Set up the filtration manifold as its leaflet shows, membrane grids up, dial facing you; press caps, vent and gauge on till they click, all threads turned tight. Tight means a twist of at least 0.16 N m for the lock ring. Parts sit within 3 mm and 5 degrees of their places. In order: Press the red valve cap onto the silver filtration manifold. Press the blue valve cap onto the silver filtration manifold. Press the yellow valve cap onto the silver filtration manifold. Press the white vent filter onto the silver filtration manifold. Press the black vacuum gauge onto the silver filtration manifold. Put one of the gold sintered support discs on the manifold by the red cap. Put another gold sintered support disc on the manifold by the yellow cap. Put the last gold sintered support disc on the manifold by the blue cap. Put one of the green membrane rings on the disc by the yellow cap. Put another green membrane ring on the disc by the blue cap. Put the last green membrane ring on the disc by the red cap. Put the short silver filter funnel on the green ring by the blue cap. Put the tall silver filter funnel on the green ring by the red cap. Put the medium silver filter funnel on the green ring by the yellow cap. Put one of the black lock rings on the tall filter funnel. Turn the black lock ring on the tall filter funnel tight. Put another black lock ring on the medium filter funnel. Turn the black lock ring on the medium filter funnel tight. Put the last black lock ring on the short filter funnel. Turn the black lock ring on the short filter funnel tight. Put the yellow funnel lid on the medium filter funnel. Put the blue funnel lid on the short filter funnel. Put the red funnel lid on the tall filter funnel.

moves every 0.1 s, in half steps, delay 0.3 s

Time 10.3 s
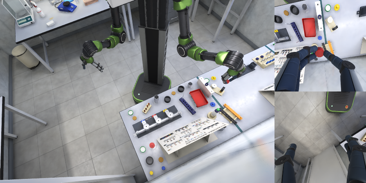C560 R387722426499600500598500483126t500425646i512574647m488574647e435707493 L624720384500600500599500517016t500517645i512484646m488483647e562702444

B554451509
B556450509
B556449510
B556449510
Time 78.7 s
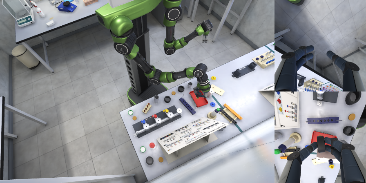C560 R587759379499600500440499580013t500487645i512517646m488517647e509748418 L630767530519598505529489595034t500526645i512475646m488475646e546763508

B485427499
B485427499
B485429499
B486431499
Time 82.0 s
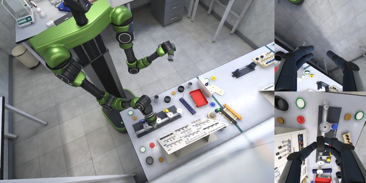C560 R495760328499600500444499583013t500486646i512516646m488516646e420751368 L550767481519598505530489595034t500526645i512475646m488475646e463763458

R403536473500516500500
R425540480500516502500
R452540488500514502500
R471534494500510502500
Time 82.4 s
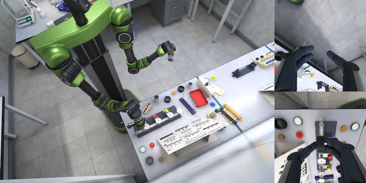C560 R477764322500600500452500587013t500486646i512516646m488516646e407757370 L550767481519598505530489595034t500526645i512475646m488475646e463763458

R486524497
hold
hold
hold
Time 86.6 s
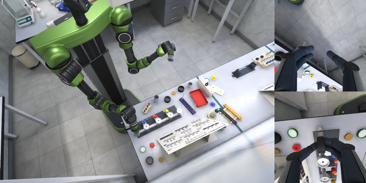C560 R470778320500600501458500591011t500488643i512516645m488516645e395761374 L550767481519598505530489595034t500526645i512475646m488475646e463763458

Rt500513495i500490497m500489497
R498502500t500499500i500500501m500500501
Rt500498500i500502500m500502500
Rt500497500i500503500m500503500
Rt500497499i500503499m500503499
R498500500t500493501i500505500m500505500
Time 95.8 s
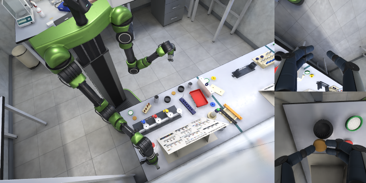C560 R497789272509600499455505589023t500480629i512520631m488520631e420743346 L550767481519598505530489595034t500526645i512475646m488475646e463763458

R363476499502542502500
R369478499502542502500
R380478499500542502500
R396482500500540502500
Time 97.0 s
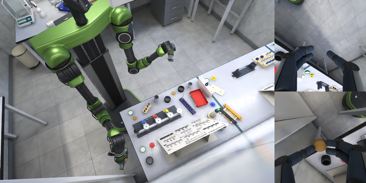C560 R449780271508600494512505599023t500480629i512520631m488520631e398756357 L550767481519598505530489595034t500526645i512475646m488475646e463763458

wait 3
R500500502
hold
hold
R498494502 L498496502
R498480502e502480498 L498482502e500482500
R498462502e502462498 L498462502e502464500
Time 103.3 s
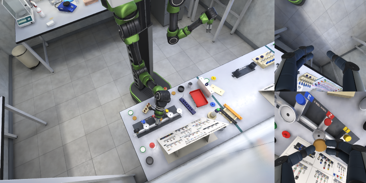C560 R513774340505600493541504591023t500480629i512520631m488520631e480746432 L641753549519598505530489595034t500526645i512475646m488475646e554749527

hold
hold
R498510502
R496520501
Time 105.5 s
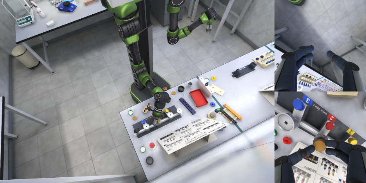C560 R511778340504600493546505588023t500479630i512519630m488519630e479747434 L641753549519598505530489595034t500526645i512475646m488475646e554749527

R500508502496500499500
R501516504492500498500
R503522505490500498500
R501520504
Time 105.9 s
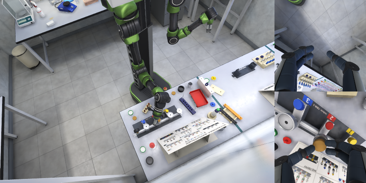C560 R511777340504600493546505588023t500479630i512519630m488519630e479746434 L642753549519598505530489595034t500526645i512475646m488475646e554749527

R500516502
R498512502
hold
hold
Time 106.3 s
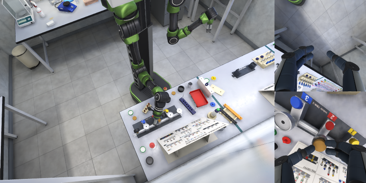C560 R512780340505599489546508588023t500479630i512519630m488519630e478747436 L641753549519598505530489595034t500526645i512475646m488475646e554749527

hold
hold
hold
Rt500512494i500493497
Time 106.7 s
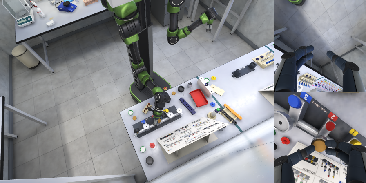C560 R512782340505599488546508588023t500479630i512519630m488519630e477747437 L642753549519598505530489595034t500526645i512475646m488475646e554749527

hold
R498500502
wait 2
Rt500506497i500496499m500496499
Rt500500501i500499500m500499500
Rt500498500i500502500m500502500
R498498502t500497500i500503500m500503500
Rt500495500i500505500m500505500
Rt500491500i500508500m500508500
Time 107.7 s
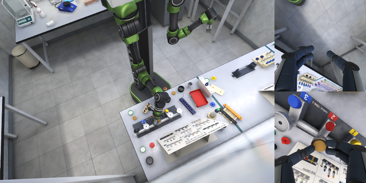C560 R512782340505599488546508588023t500479630i512519630m488519631e477747437 L642753549519598505530489595034t500526645i512475646m488475646e554749527

hold
Rt500496499i500505500
hold
hold
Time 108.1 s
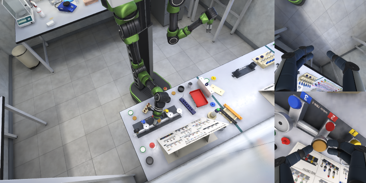C560 R511782340505599488547508588036t500472630i512525630m488525631e477747437 L641753549519598505530489595034t500526645i512475646m488475646e554749527

hold
R500498500
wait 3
R498480502t500498500i500503500m500503500
R499462504
R505444513502498500500i500502500
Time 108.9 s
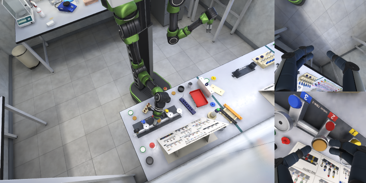C560 R512782340505599488547508588041t500470629i512528630m488528631e477747437 L642753549519598505530489595034t500526645i512475646m488475646e554749527

R516442530502494502500m500501500
R533460558503488503500
R545482585503482503500
R556506604504480501500
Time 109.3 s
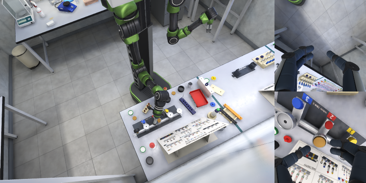C560 R512776341505599489546508588045t500468629i512531630m488531631e478747436 L641753549519598505530489595034t500526645i512475646m488475646e554749527

R560520613506478501500
R563528618506478501500
R563532618506478501500
R563534618505478503500
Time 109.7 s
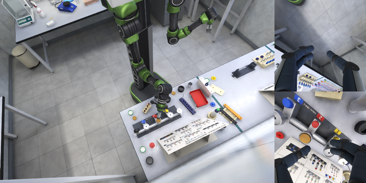C560 R519773353504599490538508592045t500468629i512531630m488531631e477748441 L642753549519598505530489595034t500526645i512475646m488475646e554749527

R563534618505478503500
R563534618505478503500
R563534618506478501500
R563534618506478501500
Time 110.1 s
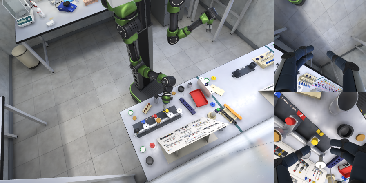C560 R529778372503600493527506596045t500468629i512531630m488531631e473749449 L642753550519598505530489595034t500526645i512475646m488475646e554749527

R563534616506480501500
R558538611505480503500
R554542602503478503500
R544546583503478503500
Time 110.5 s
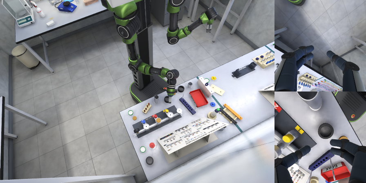C560 R539784390502600496515504599045t500468629i512531630m488531631e469749453 L642753550519598505530489595034t500526645i512475646m488475646e554749527

R532548562504478501500
R520544539506482501500
R510536522504486501500
R504524511
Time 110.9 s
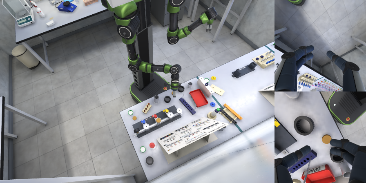C560 R548790405500600498504502600045t500468629i512531630m488531631e468749453 L642754550519598505530489595034t500526645i512475646m488475646e554749527

hold
hold
hold
hold
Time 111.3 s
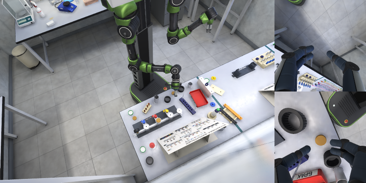C560 R550796409500600499497501600045t500468629i512531630m488531631e468749453 L642754549519598505530489595034t500526645i512475646m488475646e554749527

R496520501
R494538501502500500500
R494546501
R494538501
R496524501
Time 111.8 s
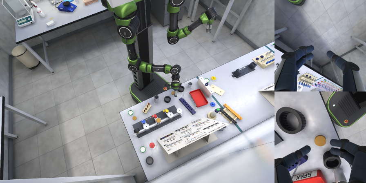C560 R550798409500600500497500600045t500468629i512531630m488531631e468749454 L642753550519598505530489595034t500526645i512475646m488475646e554749527

hold
hold
hold
hold
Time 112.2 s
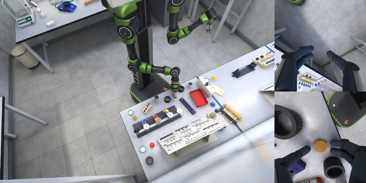C560 R549803409500600501497499600045t500468629i512531630m488531631e467749454 L642753549519598505530489595034t500526645i512475646m488475646e554749527

Rt500505500i500495500m500495500
hold
Rt500505500i500495500m500495500
Rt500505500i500495500m500495500
Rt500505500i500495500m500495500
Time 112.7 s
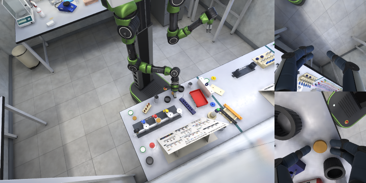C560 R549804409500600500497499600042t500470629i512529630m488529631e467749454 L642754550519598505530489595034t500526645i512475646m488475646e554749527

Rt500505500i500495500m500495500
Rt500505500i500495500m500495500
Rt500505500i500495500m500500501
Rt500499500i500495500
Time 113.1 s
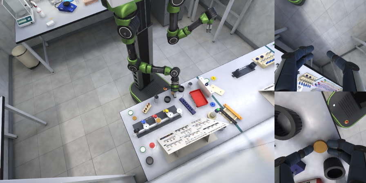C560 R549804409500600500497500600030t500476629i512523630m488523630e467749454 L642753550519598505530489595034t500526645i512475646m488475646e554749527

Rt500502498i500498499m500497498
Rt500506496i500496497m500494497
Rt500508496i500496497m500494497
Rt500506498m500495498
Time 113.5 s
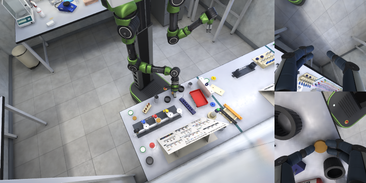C560 R549804409500600500497500600026t500478630i512520631m488522631e467749454 L642754550519598505530489595034t500526645i512475646m488475646e554749527

Rt500506498m500494498
Rt500507497i500496498
Ri500495498m500493497
Rt500508497
hold
Rt500508496i500494498m500492497
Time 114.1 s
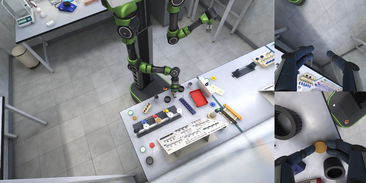C560 R549804409500600500497500600023t500480628i512519630m488522631e467749454 L642754550519598505530489595034t500526645i512475646m488475646e554749527

R498490500t500509495i500493497m500491496
R497474495
R494452480500504500500
R489432457500508500500
R480424430500510500500
R476422409500512500500
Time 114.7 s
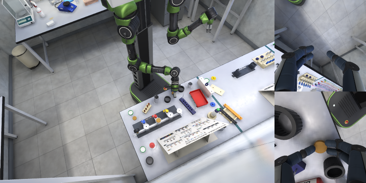C560 R549803409500600500497500600023t500480628i512519630m488522631e467749454 L642754550519598505530489595034t500526645i512475646m488475646e554749527

R472426394498512500500
R469432385498512500500
R466434380498512500500
R466436380498512500500
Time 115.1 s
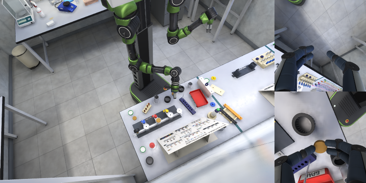C560 R547792400500600501501499600023t500480628i512519630m488522631e470749453 L642753550519598505530489595034t500526645i512475646m488475646e554749527

R466436380498512500500
R467438378498512502500
R468446381500512502500
R468456383500514502500
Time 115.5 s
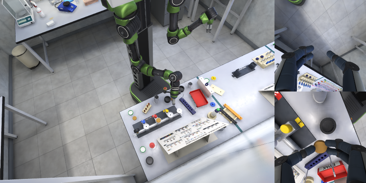C560 R543782382500600501508499600023t500480628i512519630m488522631e476749448 L642753550519598505530489595034t500526645i512475646m488475646e554749527

R471478396500514500500
R475502415498514500500
R482520439498510500500
R489528465498508500500
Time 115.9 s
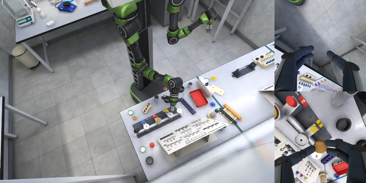C560 R538774364500600501514500599023t500480628i512519630m488522631e483747439 L642753549519598505530489595034t500526645i512475646m488475646e554749527

R494524482498506500500
R497516495
hold
hold
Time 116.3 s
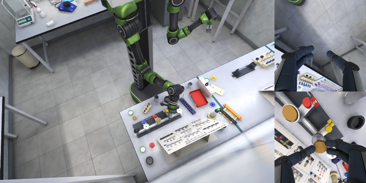C560 R535775352500600500520500598023t500480628i512519630m488522631e486745432 L642753549519598505530489595034t500526645i512475646m488475646e554749527

hold
hold
R496510499
R494520499500500502500
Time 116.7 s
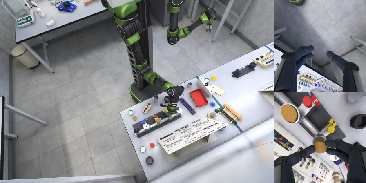C560 R535777351500600500522500598023t500480628i512519630m488522631e486745433 L642753549519598505530489595034t500526645i512475646m488475646e554749527

R494526499
R496526499
R498520500
R498514500
R498508500
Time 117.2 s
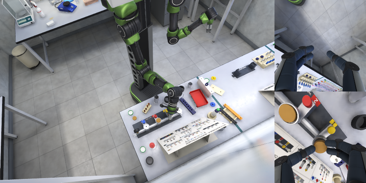C560 R535779351499600500522500598023t500480628i512519630m488522631e485745433 L642753549519598505530489595034t500526645i512475646m488475646e554749527

hold
hold
hold
R498500502t500505498i500497499m500495498
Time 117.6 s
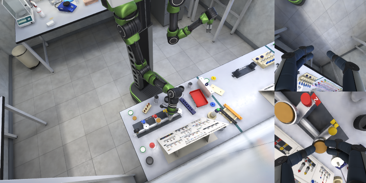C560 R535782351499600500522501598023t500480628i512519630m488522631e485745433 L642753550519598505530489595034t500526645i512475646m488475646e554749527

R498498502t500500501i500499500m500499500
Rt500498500i500502500m500502500
Rt500497500i500503500m500503500
Rt500495500i500505500m500505500
Rt500493500i500508500m500506500
Rt500493501i500507500
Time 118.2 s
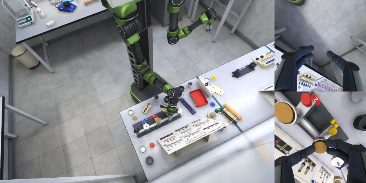C560 R535782351499600500522501598024t500480628i512519630m488522631e485745433 L642754549519598505530489595034t500526645i512475646m488475646e554749527

hold
R500494500t500495501i500505500m500503500
R500478500
R496458501
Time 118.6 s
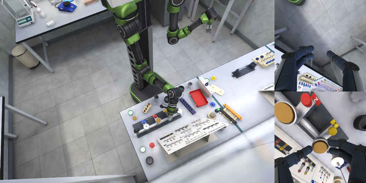C560 R534782351499600500522501598038t500472629i512527630m488528631e485745433 L642753549519598505530489595034t500526645i512475646m488475646e554749527

R481444502500502500500
R461442502500506500500
R428462503500510500500
R397486503500514498500
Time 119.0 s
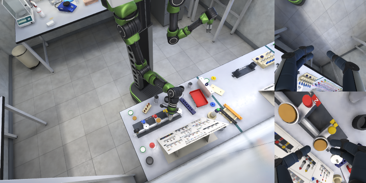C560 R534778351499600500522501598045t500469629i512530630m488530631e486745433 L642753549519598505530489595034t500526645i512475646m488475646e554749527

R374510504500518500500
R362524505500518500500
R358534504500518500500
R358536506500518500500
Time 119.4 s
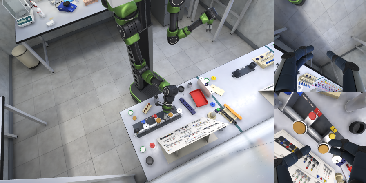C560 R524773351499600500527501596045t500468629i512531630m488531631e483746434 L642754549519598505530489595034t500526645i512475646m488475646e554749527

R358538504500518500500
R358538506500518500500
R358538506500518500500
R359538507500520500500
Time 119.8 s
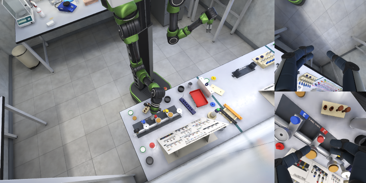C560 R502778352500600500537500593045t500468629i512531630m488531631e474748442 L641753549519598505530489595034t500526645i512475646m488475646e554749527

R366540504500520502500
R374544504500520502500
R397550505500518502500
R419552505500518502500
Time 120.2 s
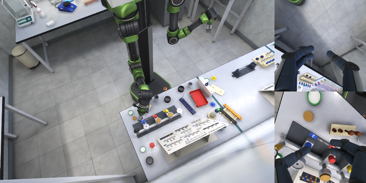C560 R480784352501600500546500589045t500468629i512531630m488531631e470749449 L641753549519598505530489595034t500526645i512475646m488475646e554749527

R448548503500514500500
R469540504498512500500
R485526501
hold
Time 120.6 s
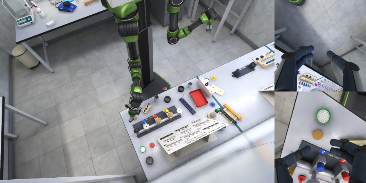C560 R465792353500600500554500584045t500468629i512531630m488531631e469749452 L641753549519598505530489595034t500526645i512475646m488475646e554749527

R498504502500502502500
hold
hold
hold
